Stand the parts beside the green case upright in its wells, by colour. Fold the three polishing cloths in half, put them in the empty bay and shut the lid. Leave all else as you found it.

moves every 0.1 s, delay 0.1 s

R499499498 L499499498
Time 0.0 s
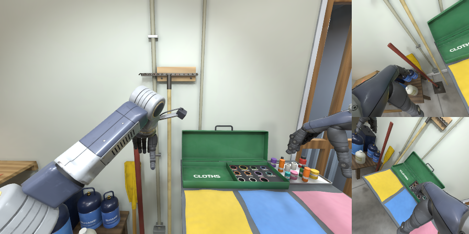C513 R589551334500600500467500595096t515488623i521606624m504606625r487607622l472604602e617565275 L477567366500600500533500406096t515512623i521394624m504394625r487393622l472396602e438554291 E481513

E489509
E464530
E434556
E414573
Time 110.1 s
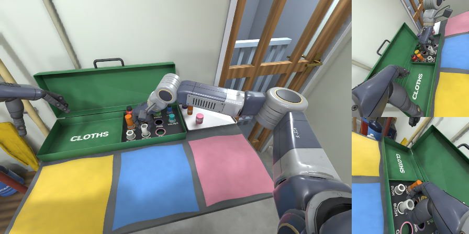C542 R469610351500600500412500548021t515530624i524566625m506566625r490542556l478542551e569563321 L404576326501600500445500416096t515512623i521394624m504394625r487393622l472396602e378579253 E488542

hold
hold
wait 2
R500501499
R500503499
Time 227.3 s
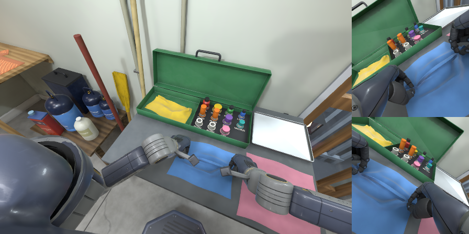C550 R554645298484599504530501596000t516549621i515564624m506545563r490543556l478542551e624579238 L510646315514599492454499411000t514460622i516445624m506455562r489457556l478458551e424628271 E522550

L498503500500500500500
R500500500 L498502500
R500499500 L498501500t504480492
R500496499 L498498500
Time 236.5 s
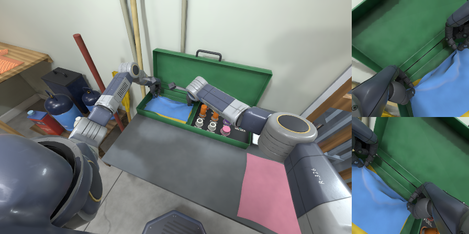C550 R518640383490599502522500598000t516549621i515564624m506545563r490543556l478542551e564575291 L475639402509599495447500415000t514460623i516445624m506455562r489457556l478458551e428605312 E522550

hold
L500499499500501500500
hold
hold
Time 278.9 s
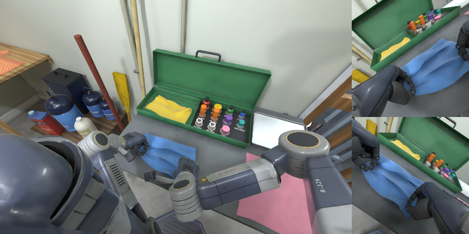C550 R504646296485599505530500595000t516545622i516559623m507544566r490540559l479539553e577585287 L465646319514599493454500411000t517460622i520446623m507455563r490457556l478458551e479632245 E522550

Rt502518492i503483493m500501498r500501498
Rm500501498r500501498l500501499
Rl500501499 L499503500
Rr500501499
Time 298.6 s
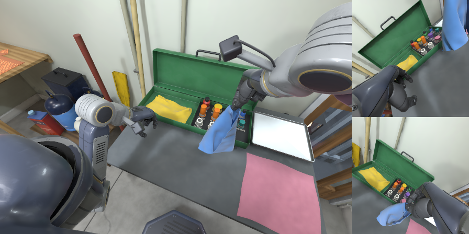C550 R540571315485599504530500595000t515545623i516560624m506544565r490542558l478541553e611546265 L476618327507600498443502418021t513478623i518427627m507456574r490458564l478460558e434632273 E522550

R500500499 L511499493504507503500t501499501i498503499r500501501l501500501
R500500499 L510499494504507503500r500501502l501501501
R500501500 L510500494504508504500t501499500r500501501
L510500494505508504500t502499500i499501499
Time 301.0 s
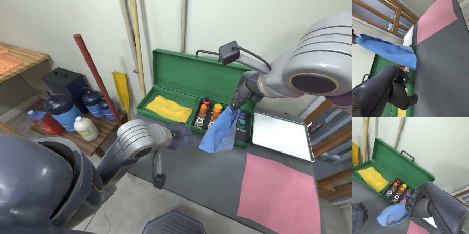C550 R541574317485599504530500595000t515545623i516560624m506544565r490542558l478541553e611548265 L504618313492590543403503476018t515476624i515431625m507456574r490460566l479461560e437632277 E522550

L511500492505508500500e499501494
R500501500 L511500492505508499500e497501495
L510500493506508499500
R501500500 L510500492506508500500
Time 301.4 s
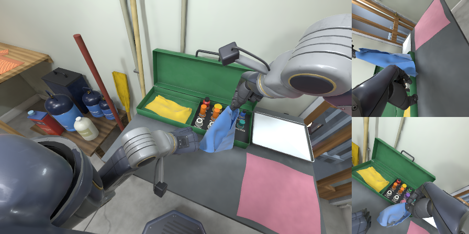C550 R541575318485599504530500595000t515545623i516560624m506544565r490542558l478541553e611549265 L510618310498586551401505488018t515476624i515431625m507456574r490460566l479461560e435632275 E522550

R501500500 L510500492505507500500
R500501500 L511500492505508500500
R500501500 L511501493505508500500
L511501492505508500500
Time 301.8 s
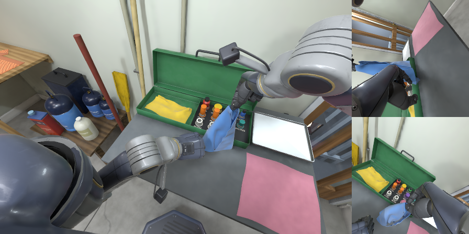C550 R542575319485599504530500595000t515545623i516560624m506544565r490542558l478541553e612549265 L515619308504582557400505501018t515476624i515431625m507456574r490460566l479461560e433630277 E522550

R500500500 L510500492506508499500
R500501500 L510500493506508499500
L510500493505507500500
R500500500 L511500492505508500500
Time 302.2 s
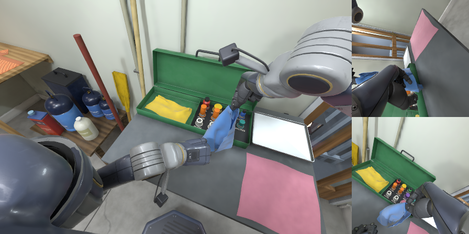C550 R542576319485599504530500595000t515545623i516560624m506544565r490542558l478541553e612549265 L520619305511577563401504513018t515476624i515431625m507456574r490460566l479461560e431629280 E522550

R500500500 L511500492505508500500
R500501500 L511500493505508500500
L510500492506508500500
R500500500 L510500492506508499500
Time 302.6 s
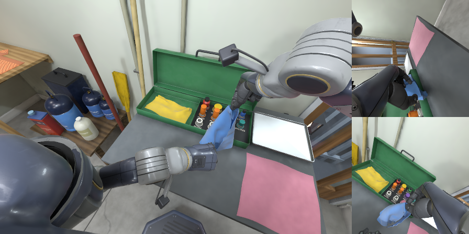C550 R542576319485599504530500595000t515545623i516560624m506544565r490542558l478541553e612550265 L525619302519571568403502525018t515476624i515431625m507456574r490460566l479461560e430627283 E522550

R500500500 L510500493505508499500e500498503
R500501500 L510500493505507500500e502500502
L508500494504506500500
L506500495503504500500
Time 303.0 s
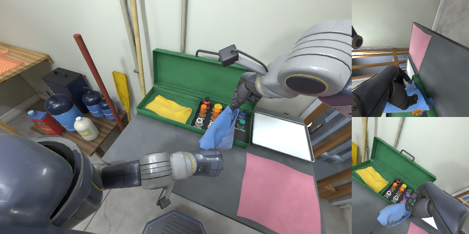C550 R542577320485599504530500595000t515545623i516560624m506544565r490542558l478541553e612550265 L530619300527566570407501536018t515476624i515431625m507456574r490460566l479461560e430627285 E522550

L504500497502503500500
L502500498
hold
hold
hold
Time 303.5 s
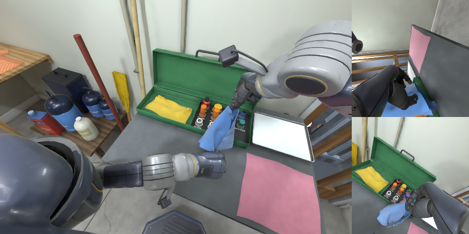C550 R542577320485599504530500595000t515545623i516560624m506544565r490542558l478541553e612550265 L531619299529565570408500538018t515476624i515431625m507456574r490460566l479461560e431627286 E522550

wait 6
L499500499
hold
hold
hold
L500500499501501500500
L502500500
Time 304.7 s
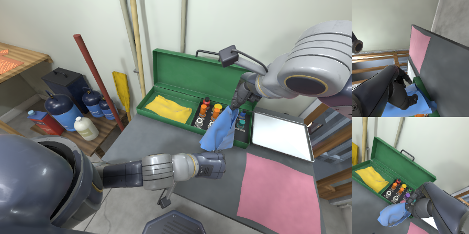C550 R542577320485599504530500595000t515545623i516560624m506544565r490542558l478541553e612550265 L531619299529565571408500538018t515476624i515431625m507456574r490460566l479461560e430626286 E522550

L503500501500502500500
L504500501499503500500
L505500502500503500500
L506500502500503500500
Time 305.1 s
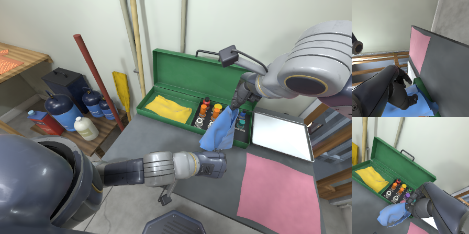C550 R542577320485599504530500595000t515545623i516560624m506544565r490542558l478541553e612550265 L533619300531565569409500541018t515476624i515431625m507456574r490460566l479461560e431626287 E522550

L506500502500503499500
L506501501500503499500
L505501502501503500500
L505500502501503500500
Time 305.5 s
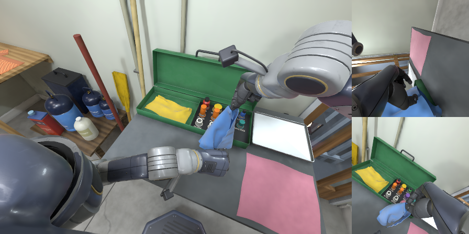C550 R542577320485599504530500595000t515545623i516560624m506544565r490542558l478541553e612550265 L536619301535564568411500546018t515476624i515431625m507456574r490460566l479461560e432626289 E522550

L505500502500503500500
L505501503500503500500
L505501504500503500500
L504500505500503500500
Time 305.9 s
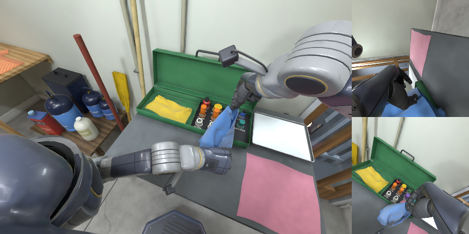C550 R542577320485599504530500595000t515545623i516560624m506544565r490542558l478541553e612550265 L538620303538564566413500550018t515476624i515431625m507456574r490460566l479461560e433625292 E522550

L503500506500503500500
L503500506
L504500506500502500500
L505500505
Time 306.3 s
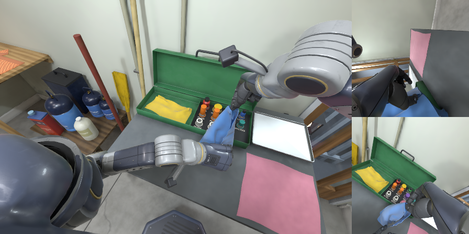C550 R542577320485599504530500595000t515545623i516560624m506544565r490542558l478541553e612550265 L540620306540565565415500553018t515476624i515431625m507456574r490460566l479461560e433623295 E522550

L507499504e506501503
L508499503e509503502
R500500499 L508499502e508501504
L507500501e507499505
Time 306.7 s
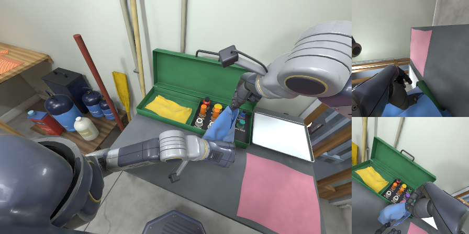C550 R542577320485599504530500595000t515545623i516560624m506544565r490542558l478541553e612550265 L543620308541565564416500554018t515476624i515431625m507456574r490460566l479461560e436623297 E522550

L507500500e507499505
L507500500
L505499500
L503499499
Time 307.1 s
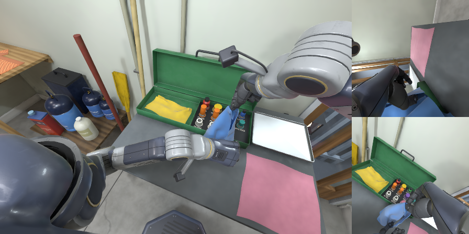C550 R542577320485599504530500595000t515545623i516560624m506544565r490542558l478541553e612550265 L547620308541565564416500554018t515476624i515431625m507456574r490460566l479461560e439623298 E522550

hold
L500499499
hold
L500500499
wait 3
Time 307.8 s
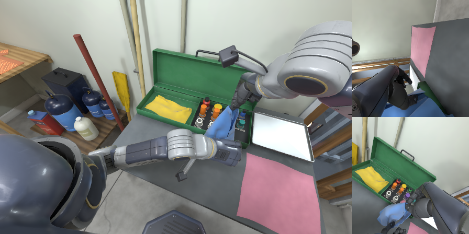C550 R542577320485599504530500595000t515545623i516560624m506544565r490542558l478541553e612550265 L547620308541565564416500554018t515476624i515431625m507456574r490460566l479461560e440623299 E522550

hold
hold
Lt500496500i500504500
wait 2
Lt500497500i500504500
Lt500497500
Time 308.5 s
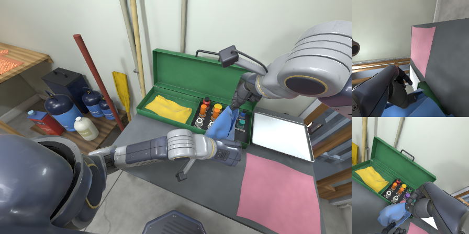C550 R542577320485599504530500595000t515545623i516560624m506544565r490542558l478541553e612550265 L547620308541565564416500554012t515472624i515435625m507456574r490460566l479461560e440623299 E522550

Lt500497500i500504500
Lt499497500i500504500
Lt499497500i500504500
Lt500497500i501504500
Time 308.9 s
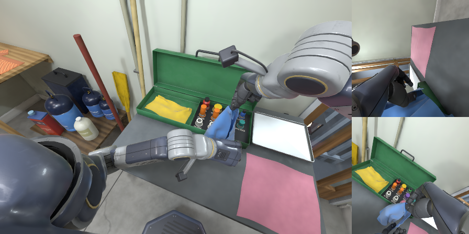C550 R542577320485599504530500595000t515545623i516560624m506544565r490542558l478541553e612550265 L547620308541565564416500554005t515468624i516440625m507456574r490460566l479461560e440623299 E522550

Lt500497500i500504500
Lt500496500i500504500
Li500504500
Lt500496500i501505500
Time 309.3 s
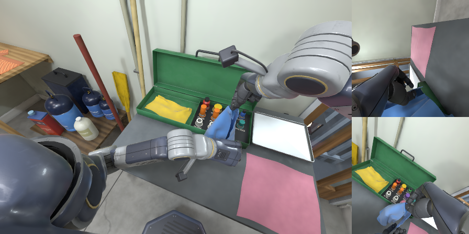C550 R542577320485599504530500595000t515545623i516560624m506544565r490542558l478541553e612550265 L547620308541565564416500554000t515464624i516444625m507456574r490460566l479461560e440623299 E522550

Lt500496500i501505500
Lt500496500i501505499
Lt500496500i501506498
Lt500494500
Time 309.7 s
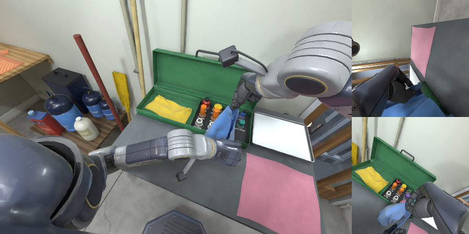C550 R542577320485599504530500595000t515545623i516560624m506544565r490542558l478541553e612550265 L547620308541565564416500554000t515462625i517447626m507456574r490460566l479461560e440623299 E522550

Lt500496499i500503499
Lt501492497i501508498m500500499l500500499
Lt501486495i502513495m500500497r500500497l500500497
Lt502483494i503517494l501500497
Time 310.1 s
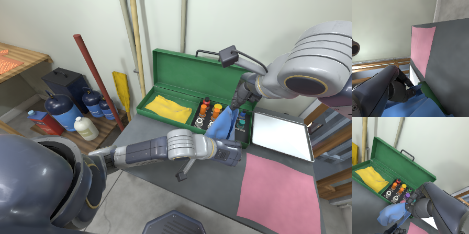C550 R542577320485599504530500595000t515545623i516560624m506544565r490542558l478541553e612550265 L547620308541565564416500554000t515462625i516447626m507456574r490460566l479461559e440623299 E522550

Lm500500497r500500497
L499499500m500500497r500500497l501499497
L498499501t501481493i501516493m500500497
L498500501m500500497r500500497l500500498
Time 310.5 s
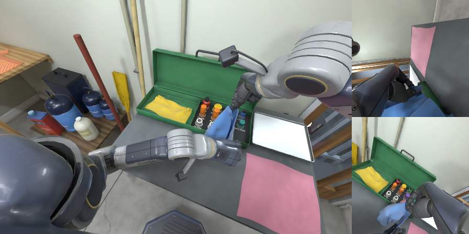C550 R542577320485599504530500595000t515545623i516560624m506544565r490542558l478541553e612550265 L547620309541565564416500554000t517463625i521449626m507456569r491460561l479460555e439623299 E522550

L498500501t500479493i499517493m500500497r500500497l500500498
L498500502i495514494m500500497l500500498
L498499502m500500497r499499497l500499498
L498499501i499513494m500500497
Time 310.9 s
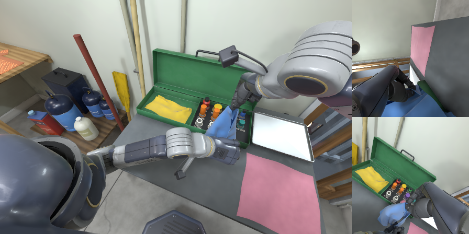C550 R542577320485599504530500595000t515545623i516560624m506544565r490542558l478541553e612550265 L546620310541565564416500554000t510460625i520453625m507456565r490459558l479460552e438622299 E522550

Ll500499499
Lm500499498r500499499l500499499
hold
Lr500498499
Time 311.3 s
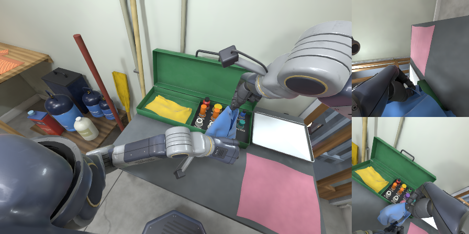C550 R542577320485599504530500595000t515545623i516560624m506544565r490542558l478541553e612550265 L546620310541565564416500554000t510460624i520452625m507455563r490458556l478459551e438622299 E522550

hold
hold
hold
hold
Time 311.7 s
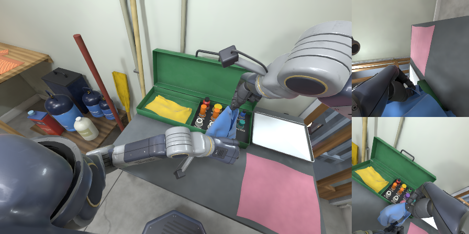C550 R542577320485599504530500595000t515545623i516560624m506544565r490542558l478541553e612550265 L546620310541565564416500554000t510460624i519452625m507455562r490457556l478458551e438622299 E522550

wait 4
Lt506484495i500513494
Lt506485496i500511495
Lt506487496
Li499510496
Lt506489497
Li500510496
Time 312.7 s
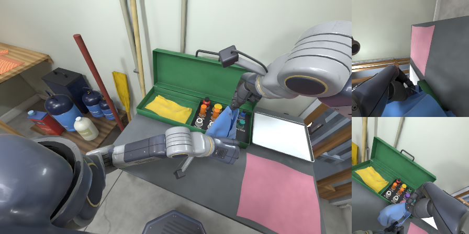C550 R542577320485599504530500595000t515545623i516560624m506544565r490542558l478541553e612550265 L546620310541565564416500554000t508459624i517451625m507455562r490457556l478458551e438622299 E522550

Lm500500501
Lt508489497i502509496
Lr500500501
hold
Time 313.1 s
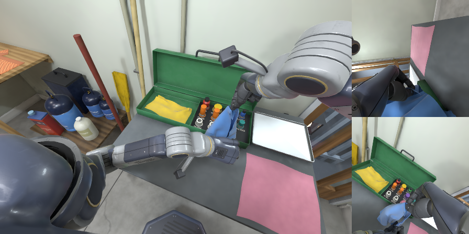C550 R542577320485599504530500595000t515545623i516560624m506544565r490542558l478541553e612550265 L546620310541565564416500554000t508458624i518450625m507455563r490457556l478458551e438622299 E522550

Li500510497l500500501
hold
hold
Lt508490498m500501501
hold
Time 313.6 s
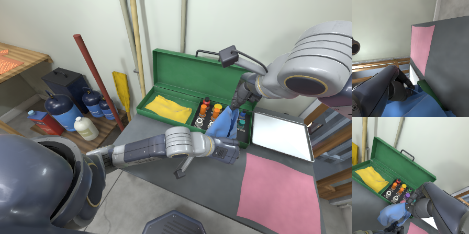C550 R542577320485599504530500595000t515545623i516560624m506544565r490542558l478541553e612550265 L546620310541565564416500554000t507459624i517450625m507456564r490457557l478458552e438622299 E522550

hold
R499499499500501500500 L499500499
L497499498
R498500500499502500500 L495498496499500501500
R497501500498504500500 L494498494497499501500
R497501501497506500500 L492497493496499502500
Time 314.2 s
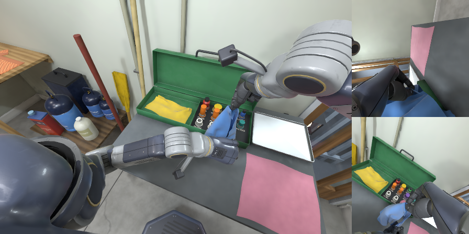C550 R542577320485599504533501594000t515545623i516560624m506544565r490542558l478541553e610549267 L545620309540566564416500554000t507459624i517450625m507456564r490457557l478458552e437622298 E522550

R497501501497507501500 L490497493496498503500
R496501501498507501500 L490496493496498503500
R497500501498507500500 L490496492496499503500
R497500501497506500500 L490496492496499503500
